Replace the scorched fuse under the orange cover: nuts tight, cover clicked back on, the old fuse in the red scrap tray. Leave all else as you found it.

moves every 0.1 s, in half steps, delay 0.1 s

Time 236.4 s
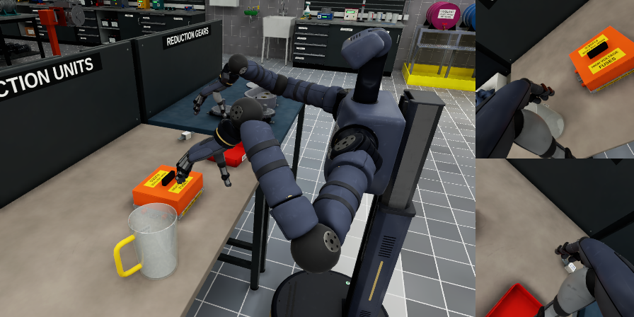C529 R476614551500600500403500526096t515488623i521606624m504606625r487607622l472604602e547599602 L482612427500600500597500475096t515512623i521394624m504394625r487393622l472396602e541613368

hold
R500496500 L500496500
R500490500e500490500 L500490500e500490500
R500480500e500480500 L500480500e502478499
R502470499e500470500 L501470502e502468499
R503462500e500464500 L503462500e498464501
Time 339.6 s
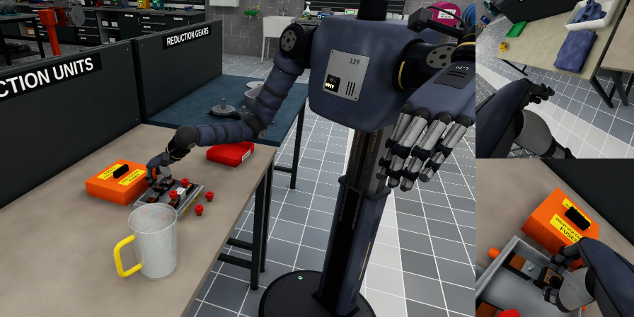C529 R438653481500600500406500534023t515528624i523566626m506566625r490540562l479539556e518618529 L561553347500600500582500558096t515512623i521394624m504394625r487393622l472396602e645554354

R500452500r500500497
R510442515500498500500r500500497l500500498
R526438536500496500500
R543454560499496498500r500501497l500500498e524500561
R558480577499496498500e542500580
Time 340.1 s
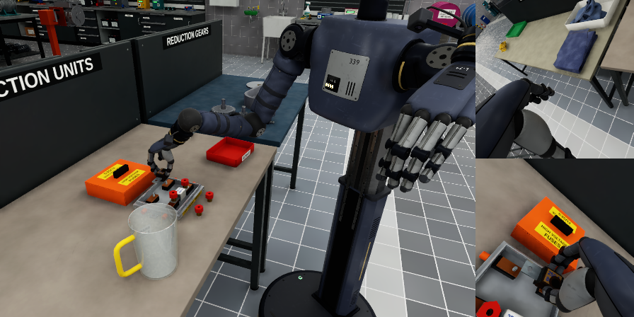C529 R443639487500600500405500532023t515528624i523566626m507566625r490540558l479540553e519618535 L561553347500600500582500558096t515512623i521394624m504394625r487393622l472396602e645554354

R563496586500496500500
R564500587502496499500r499501499l500501499
R564500585502496499500
R563502583500496500500
R563502586500496500500r500502499l500501499
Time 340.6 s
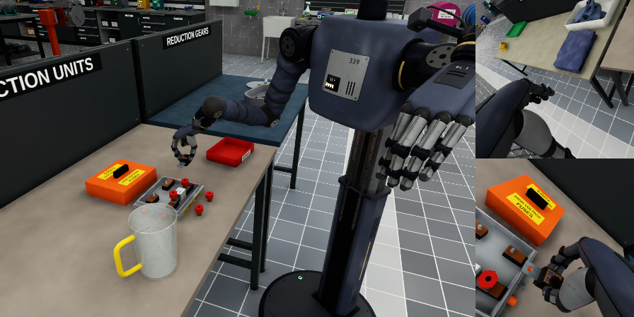C529 R460639510500600500404500528023t515528624i523566626m507566625r490542556l478541551e538615559 L561553347500600500582500558096t515512623i521394624m504394625r487393622l472396602e645553354

R564500587e586460582
R563500586502496499500
R563500586
R564500585500496500500
R564500585
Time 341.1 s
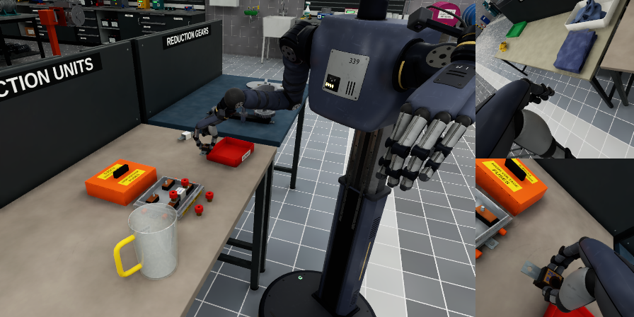C529 R477639534500600500403500525023t515528624i523566626m507566625r490543556l478542550e564602577 L561553347500600500582500558096t515512623i521394624m504394625r487393622l472396602e645553354

R564500585500496500500
R563500586e611430513
R560506583502496499500e611452479
R555514574e597458472
R538524551500498500500e561468482
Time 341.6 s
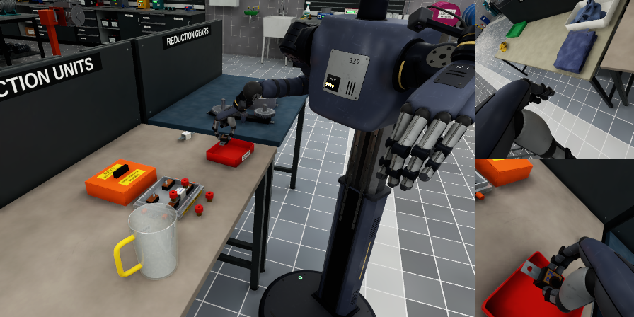C529 R493640556500600500402500522023t515528624i523566626m507566625r490543556l478542550e592586579 L562553347500600500582500558096t515512623i521394624m504394625r487393622l472396602e645553354

R519534526500498500500e526488491
R505528509e508502494
Re502504496
R499502498
hold
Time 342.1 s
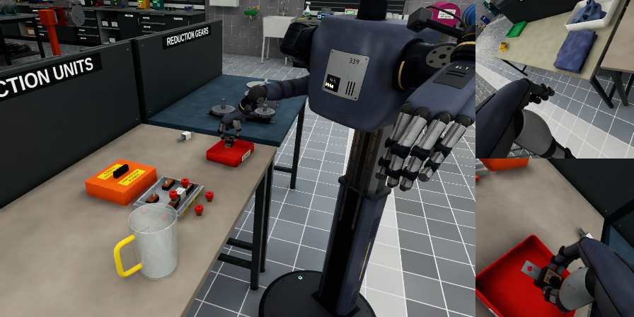C529 R495645559500600500402500521023t515528624i523566626m507566625r490543556l478542550e596585577 L561553347500600500582500558096t515512623i521394624m504394625r487393622l472396602e645553354

hold
R504510502
R507528505500502500500
R504542505
R501546502
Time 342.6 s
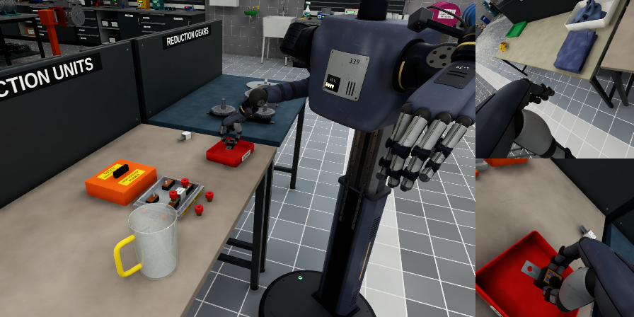C529 R496651560500600500402500522023t515528624i523566626m507566625r490543556l478542550e597587575 L561553347500600500582500558096t515512623i521394624m504394625r487393622l472396602e645553354

R500538500
R500528500t501518495i500490497m499492497
R500516500t501508498i500495499m500496499
R500506500t500499500i500501500m500501500
R501504502t500498500i499502500m500502500
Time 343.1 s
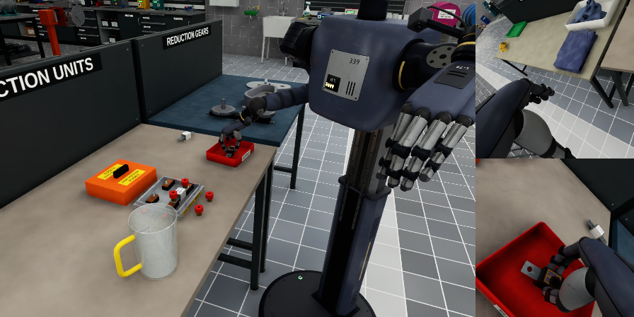C529 R496657560500600500402500522025t515527624i524566626m506567625r490543556l478542550e596589573 L562553347500600500582500558096t515512623i521394624m504394625r487393622l472396602e645553354

Rt500498500i499503500m500503500
Rt500497500i499504500m500504500
Rt500494500i500507500m500506500r500499502l500499501
Rr500498506l501498505
Ri501503500r500498504l500498504
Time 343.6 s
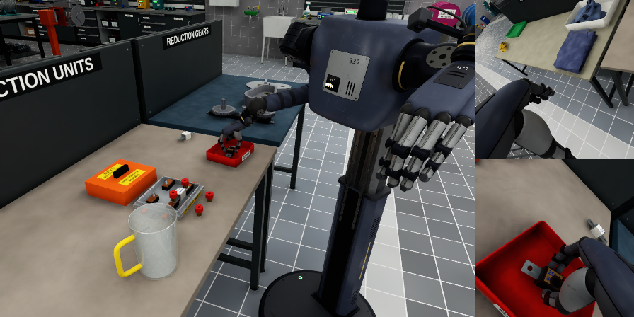C529 R496657560500600500402500522037t515521624i523574626m506574625r490542558l478541552e596590572 L561553347500600500582500558096t515512623i521394624m504394625r487393622l472396602e645553354

Rr500497504l500500505
Rr500498504l500499504e509512482
Rl501499504e515532453
Re517544430
R499498498r500500502l501500502e515548422
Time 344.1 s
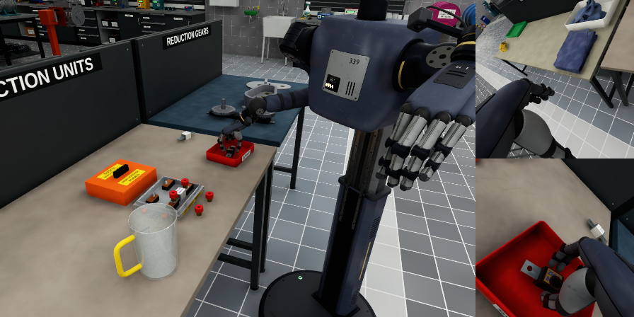C529 R496657560500600500402500522040t515520624i524574626m506574625r490539564l479539559e599595564 L561553348500600500582500558096t515512623i521394624m504394625r487393622l472396602e645553354

Re509546418
Rr500501501e502546416
Rr500501501e498536430
hold
hold
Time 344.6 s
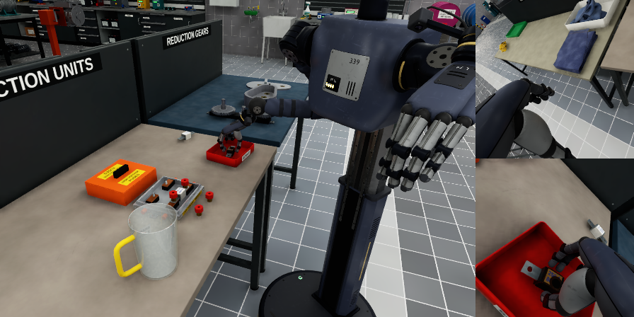C529 R496657559500600500402500522040t515520624i524574626m506574625r490540566l479539560e599605547 L561553347500600500582500558096t515512623i521394624m504394625r487393622l472396602e645553354

hold
R501484502e506490516
R498466501500502500500e504482536
R483454511498508501500e490482556
R467452526500514500500e469496556
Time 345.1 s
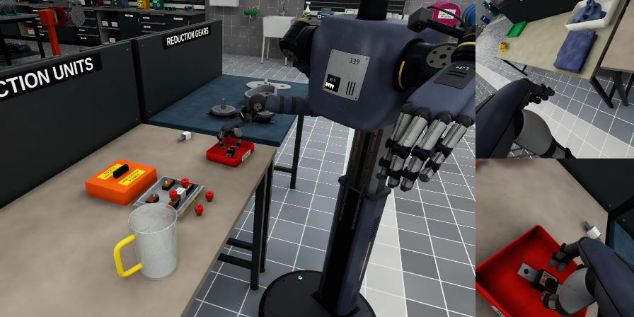C529 R495651561500600500403500524040t515520624i524574626m506574625r490540566l479539560e599602553 L562553347500600500582500558096t515512623i521394624m504394625r487393622l472396602e645553354

R441468542500516500500e440518546
R422488556500516500500e420520555
R413500564500516500500e412502575
R414500566500518500500e411500565
R415500564500518500500e410510540
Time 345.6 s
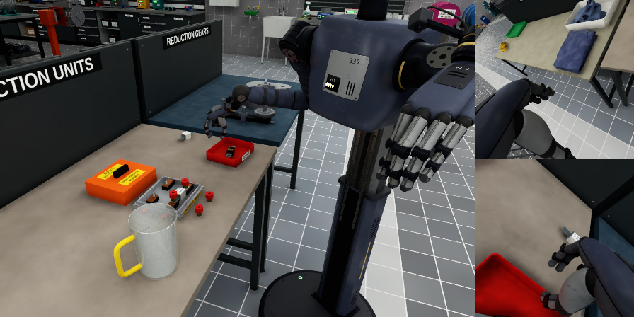C529 R475647575500600500408500539040t515520624i524574626m506574625r490540566l479539560e578604569 L561553347500600500582500558096t515512623i521394624m504394625r487393622l472396602e645553354

R414498563501516502500
R414498563501516502500
R414498563501516502500
R416500561502516499500
R423500558502516499500
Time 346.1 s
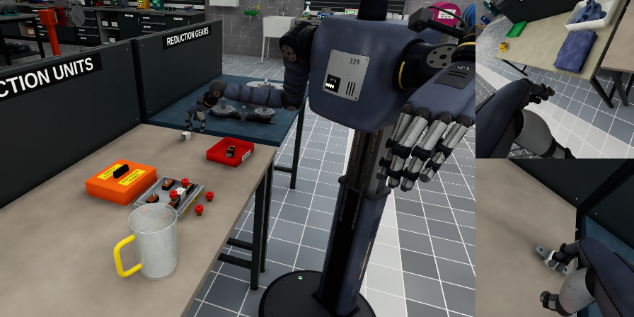C529 R452647592500600499415500552040t515520624i524574626m506574625r490540566l479539560e553606575 L561553347500600500582500558096t515512623i521394624m504394625r487393622l472396602e645554354

R441500545501512502500
R461500528501508502500
R482498513
hold
hold
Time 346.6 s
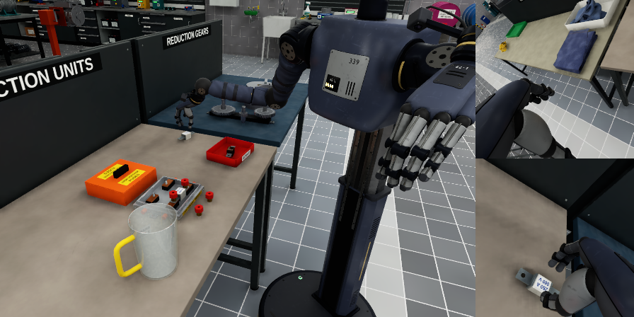C529 R443647599500600500418500558040t515520624i524574626m506574625r490540566l479539560e543605575 L561553347500600500582500558096t515512623i521394624m504394625r487393622l472396602e645554354

hold
R501516504500502500500
R502534506
R504542505
R503542503t500504501i500495500m500497501
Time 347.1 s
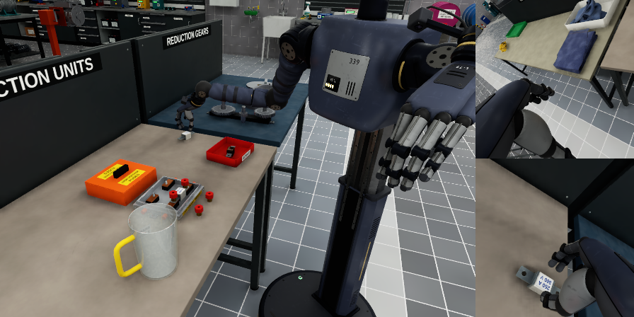C529 R443653600500600500419500558040t515520624i524574626m506574625r490540566l479539560e543606574 L561553347500600500582500558096t515512623i521394624m504394625r487393622l472396602e645554354

R501534502i500494500m500496501
R500524500t500504500i500494500m500495500
R500512500t500506500i500494500m500494500
Rt500506500i500494500m500494500
R502500499500502500500t500505500i500494500m500495500
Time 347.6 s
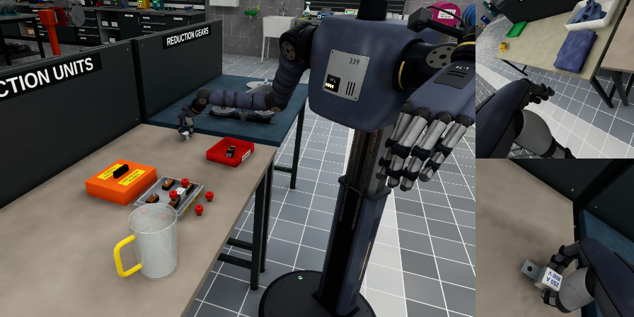C529 R444658600500600500419500558026t515526625i524566626m506567626r490540566l479539560e543607572 L561553347500600500582500558096t515512623i521394624m504394625r487393622l472396602e645554354

Rt500502499i500498499m500499499
R500502500t501510497i499495498m500496498r500500499l500500499
Rt502519495i498492497m500493497r500500497l500500497
R500496500t503524493i498489497m499490497
R500480500m499490496r500500497l501500497
